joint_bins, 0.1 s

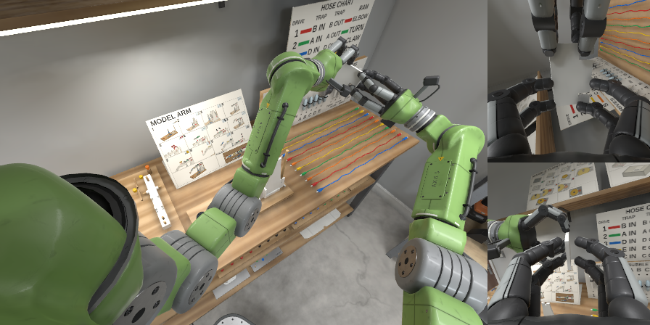R joints 1 35 40 35 121 -84 49, 723 26 482, 29 93 21, 95 -26 -15, 17, tips 19 -17 146, 18 17 146, -18 17 147, -18 -17 147. L joints -5 23 42 82 35 -85 5, 746 92 495, 93 -26 -25, -16 30 -94, 49, tips 19 36 133, 18 -29 131, -18 -27 131, -18 19 127. Torso joints 780. Base. Head 29 49. Camera 104 38 774, 58 32 -75, 48 -88 0

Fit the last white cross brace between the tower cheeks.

128 128 128 128 128 128 128 23 128 132 128 128 124 128 128 123 128 128 133 128 128 128 128 128 128 128 128 68 128 128 128 128 128 128 128 128 128 128 128 128 128 128 128 128 128 128
